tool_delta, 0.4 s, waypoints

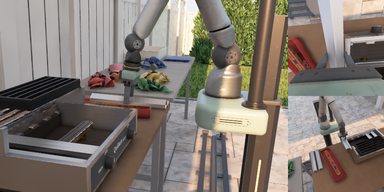R -52 321 1152, -9 100 2, -23 0 -97, 50. Camera 441, 1 26 97, 100 -3 0

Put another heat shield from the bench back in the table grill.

R489595494500500500490
